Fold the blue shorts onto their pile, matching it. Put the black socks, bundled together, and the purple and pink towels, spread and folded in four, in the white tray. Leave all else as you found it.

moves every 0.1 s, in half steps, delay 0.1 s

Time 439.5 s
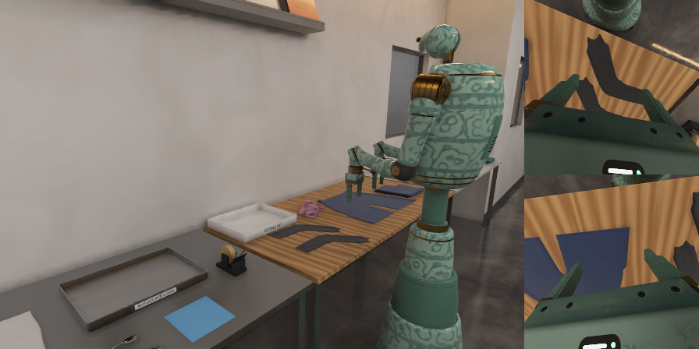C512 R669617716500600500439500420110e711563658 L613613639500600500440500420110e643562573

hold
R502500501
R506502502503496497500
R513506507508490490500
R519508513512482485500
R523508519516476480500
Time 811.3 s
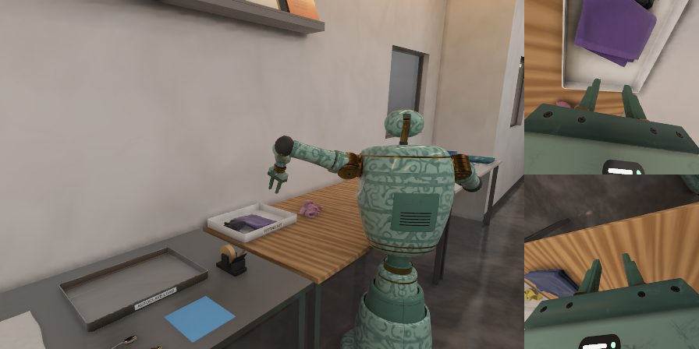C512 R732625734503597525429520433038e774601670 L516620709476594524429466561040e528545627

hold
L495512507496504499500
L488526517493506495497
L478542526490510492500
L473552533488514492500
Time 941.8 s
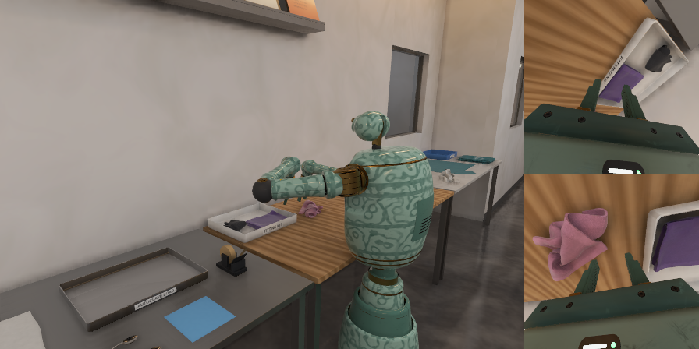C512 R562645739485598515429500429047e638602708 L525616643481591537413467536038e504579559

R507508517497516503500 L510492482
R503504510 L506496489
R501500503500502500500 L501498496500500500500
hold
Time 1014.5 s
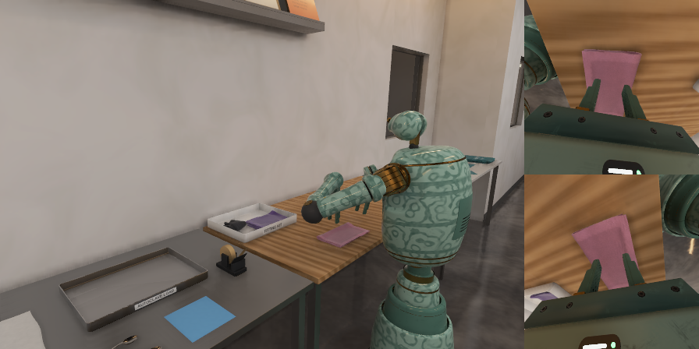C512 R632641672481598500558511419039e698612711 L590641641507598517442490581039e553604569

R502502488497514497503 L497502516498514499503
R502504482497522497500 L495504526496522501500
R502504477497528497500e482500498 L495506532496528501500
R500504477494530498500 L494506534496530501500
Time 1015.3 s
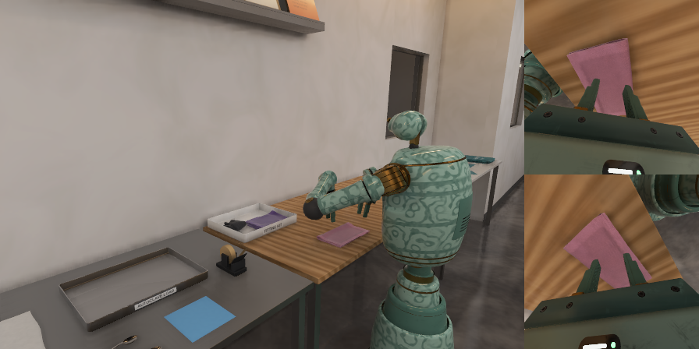C512 R632644664486599500525504403043e690611710 L588644653513599507475497597044e557605584

R490508481497530501500 L505508527498532499500
R488508481497532501500e479508488 L507510528498530499500e522512533
R488510481496530501500 L510510527499530502500e525514532
R486512480496530499500 L510512525499530502500
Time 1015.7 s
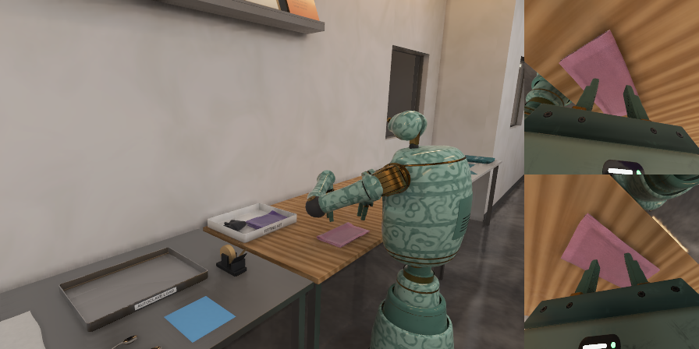C512 R629646660486599501501501400045e685612708 L590646659514599501499499600045e562607592

R485512482498530499500 L511512523500530500500
R484512484497530501500 L512512519500530500500
R486514485497532501503 L516514516499530502500
R486516486500532500500 L518516515499530502500
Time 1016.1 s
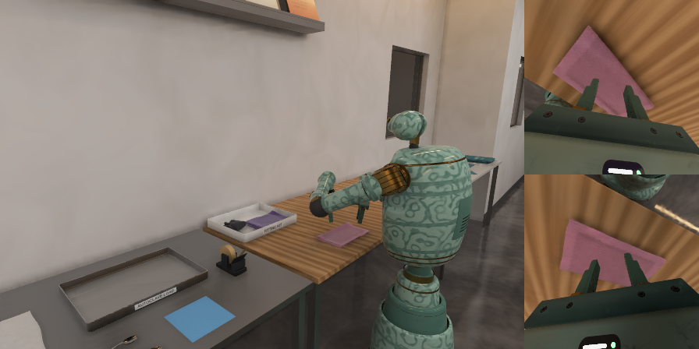C512 R626649656487599503477500403045e680612706 L592649664514599497523500597045e567608598

R485518488501530498500 L518516515501530503503
R484518490498530499500e484512484 L516518514501530503500
R484520492498530499500 L517522512502532501500
R483524494498530499500 L517524512502530501500
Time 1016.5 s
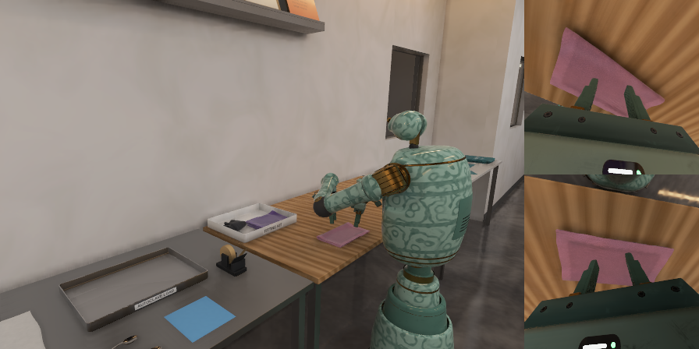C512 R622653654489599505454500411048e676614703 L596654667511599494546500589048e572611602

R484526492500530500500 L514526509501530503500
R485534495500530500500 L515534505500530500500
R484538497500530500500 L518538504500530500500
R488532498499524502500 L515534501500524500500
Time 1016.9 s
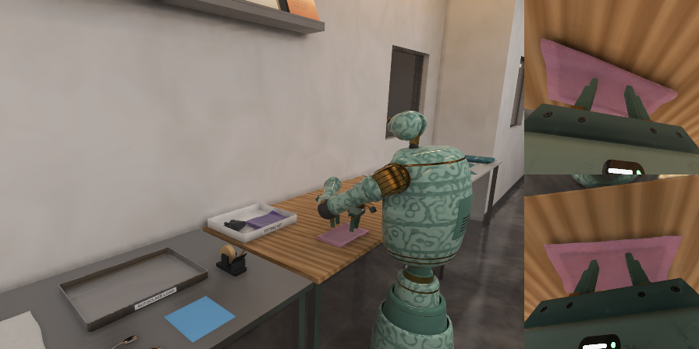C512 R618661653491599508435500424048e673617699 L599661669510599492565500576048e578615604

R492524499499516502500e503520484 L511524500502516501500e520520498
R496512499e504514489 L505512498
R499504497
L500500500500500500500
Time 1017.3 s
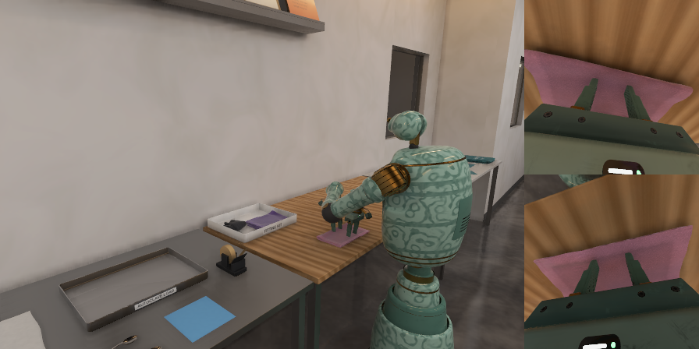C512 R617665653491599508427499431048e674620697 L601665669508599491573500569048e580618604

hold
hold
hold
hold
R504500501 L502500501
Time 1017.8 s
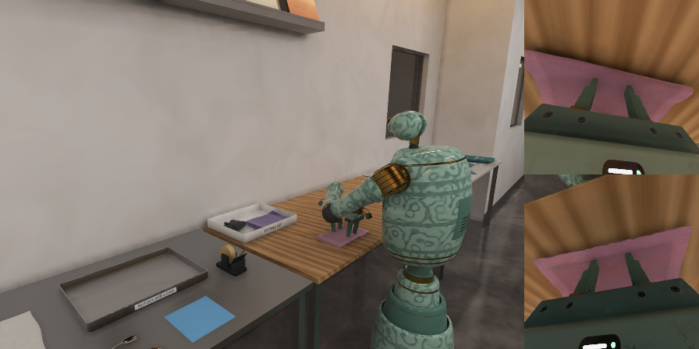C512 R617665653491599508428499431048e674620697 L601666669508599491573500569048e580618604

R507504505 L504504501
R506506506 L504506501
R503506503 L502506501
R500508500 L500506500
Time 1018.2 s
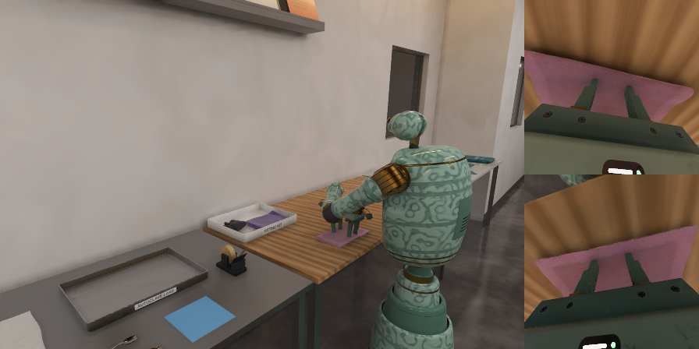C512 R618666654491599508428499431048e676621697 L601667670508599491573500569048e581618604

R501508498 L500508500
R501506498 L500508500
R500506500 L500506500
R500508500 L501506498
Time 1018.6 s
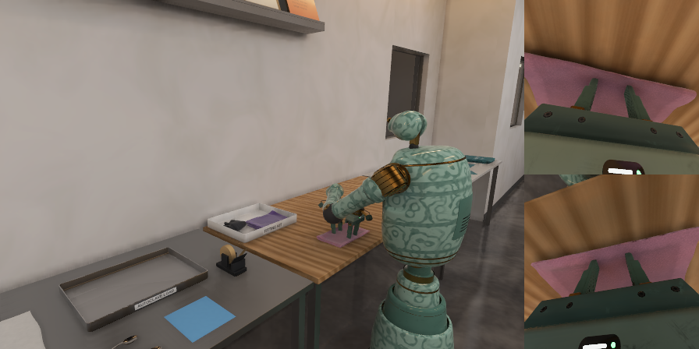C512 R618668654491599508428499431048e676621696 L601668670508599491573500569048e582619604

R500508500 L501506498
R500508500
L501506498
R500506500500500500496 L500508500500500500496
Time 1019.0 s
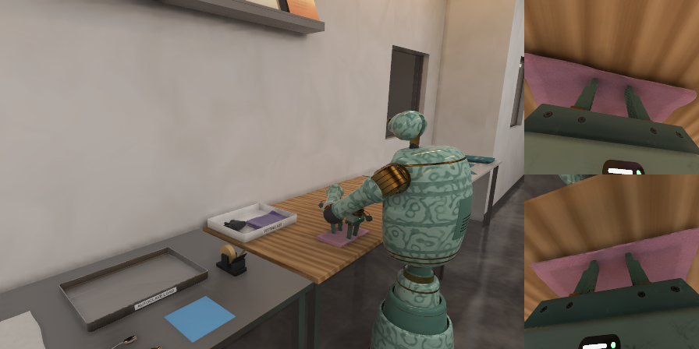C512 R618669654491599508428499431048e677622696 L601669670508599491573500569048e582619604

hold
hold
hold
R500506500500500500495 L501506498498500499495
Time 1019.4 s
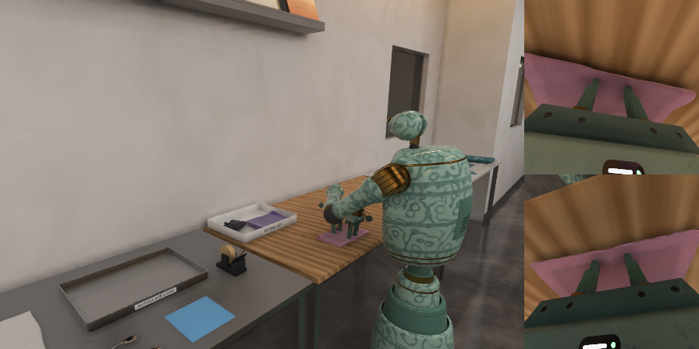C512 R618669654491599508428499431044e676622696 L602669670508599492573500569045e582619604

hold
L501508498
R502508501
R502508501500500500496 L499506497500500500496
R500506500
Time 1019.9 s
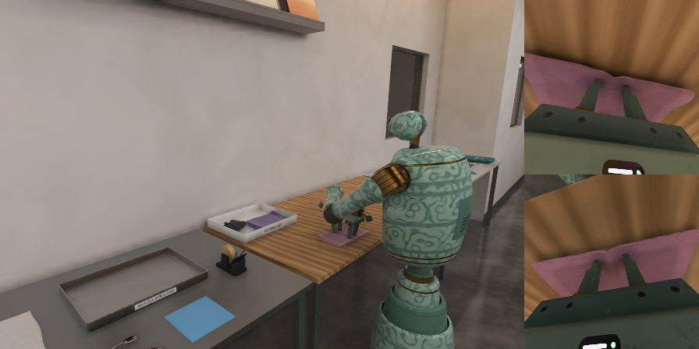C512 R618669654491599508428499431037e677622696 L602669670508599491573500568036e582619604

L499508497
hold
R502508501500502500495 L499508497498500499495
hold
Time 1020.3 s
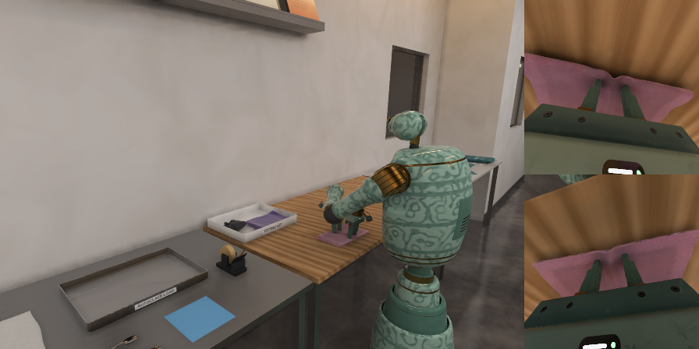C512 R618669653491599509427499431032e677622696 L602669670508599492573500568032e582619604

R502506501
hold
R500508500501500498496 L501506498500500500496
hold
L499508497
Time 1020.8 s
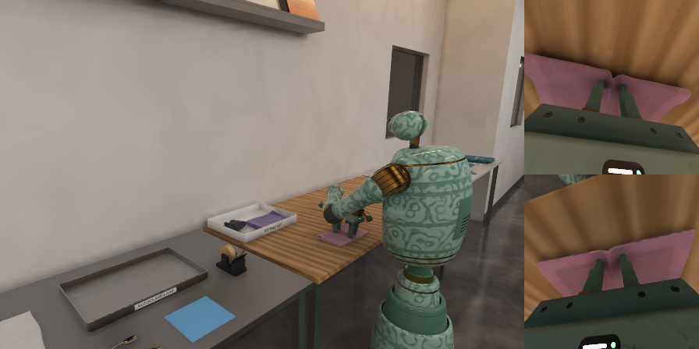C512 R618669653491599509427500431028e676622696 L602669670508599492573500568028e582619604

hold
R502506501500500500495 L499508497498500499495
hold
hold
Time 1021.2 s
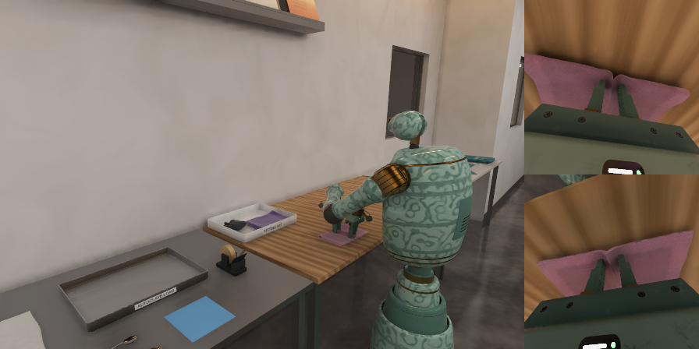C512 R618669653491599509427499431024e676622696 L602669670509599491573500568024e582619604

R502508501
R502508501501500498495 L501508498499500502495
hold
hold
hold
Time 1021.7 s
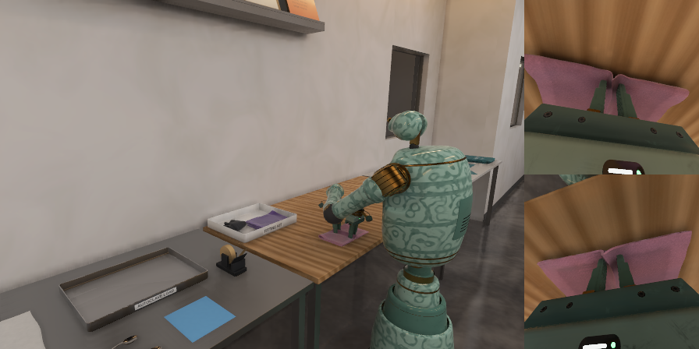C512 R618669653491599509427500431020e676622696 L602669670508599492573500568019e582619604

R500506500500500500495 L499508497498500499496
hold
R502508501
L499506497
R502506501500500500492 L499508497500498500492
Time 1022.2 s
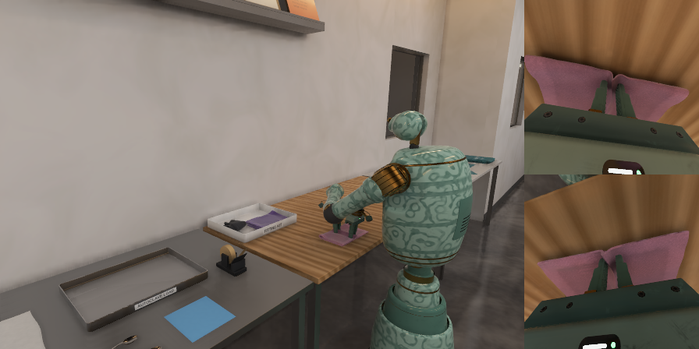C512 R618669653491599509427499431016e676622696 L602669670508599491573500568017e582619604

R502508501500500500492 L499508497500498500492
R500508500501500498494 L501508498500500500495
R500506500499500497494 L501508498498500499495
R500508500500500500495
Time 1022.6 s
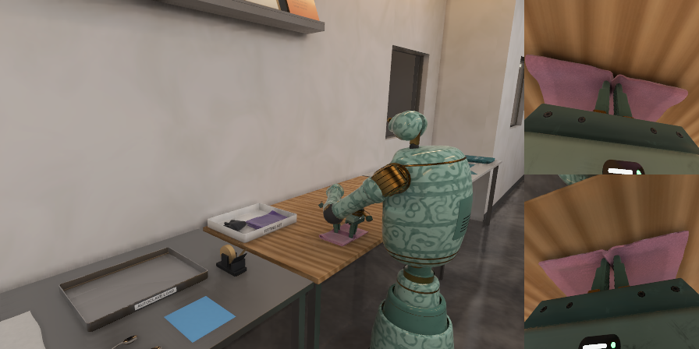C512 R618669653491599509427499431009e676622696 L602669670508599492573500568009e582619604

R502508501500500500495
R502506501501500498495 L499508497500500500500
hold
hold
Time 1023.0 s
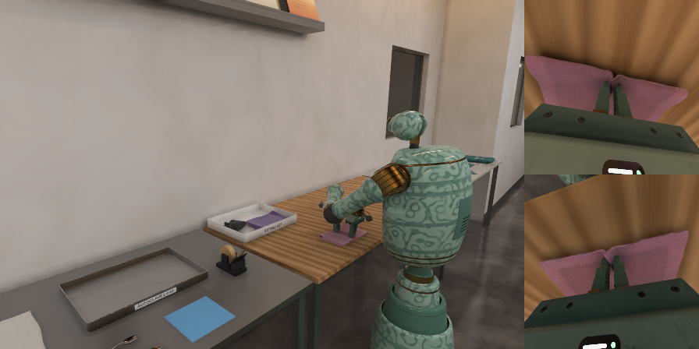C512 R618669653491599508427499431009e676622696 L602669670508599491573500568009e582619604

hold
R502498501 L499498497
R502486501 L499486497
R500472500 L500472500500498500500
R501460498 L500460500
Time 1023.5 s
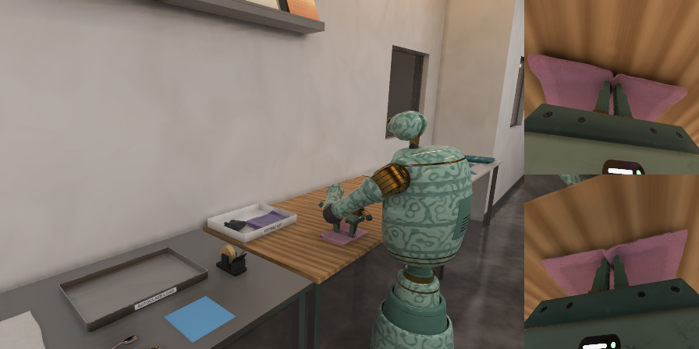C512 R618666654491599508427499431009e675620698 L601666670508599491573500569009e580617605

R501456498501498498500 L500456500500498500500
R501456498501496498500 L500454500
R501454498 L498456499498498499500
R501454498500498500500 L498456499
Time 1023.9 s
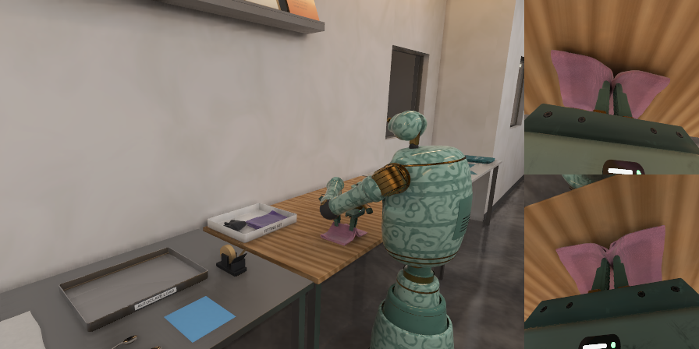C512 R618657654492599509428500430009e671612701 L601657670508599491572500570009e576612606

R502456501500496500500e483470511 L498454499500496500500
R502456501e484470509 L498454499
R500456500501496498500e483464511 L497456501500496500500
R497456501 L496456501500496500500
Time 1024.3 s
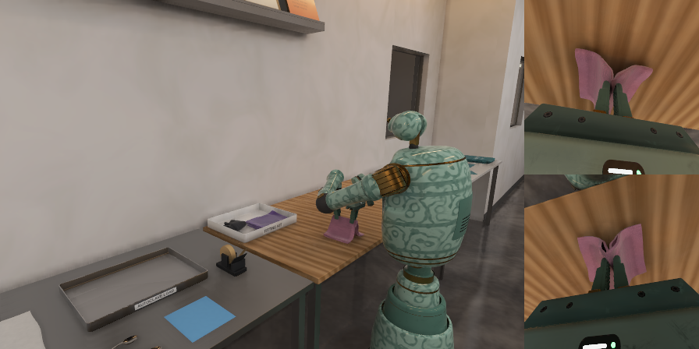C512 R618646654491599509429500429009e667605704 L601647670509599491570500571009e573605608

R499456502500496500500 L496456499500496500500
R499458502500496500500 L496458501500496500500
R499466502501496498500 L496466501500496500500
R499476502 L496476499
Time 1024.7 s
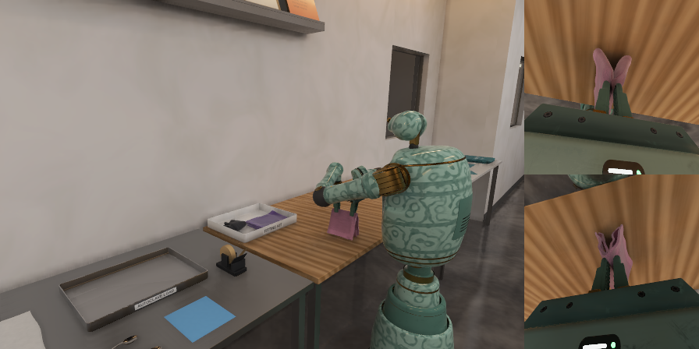C512 R617637654491599509431500427009e664596706 L600637670509599492568500573009e569598609

R500488500500498500500 L498488499
hold
hold
hold
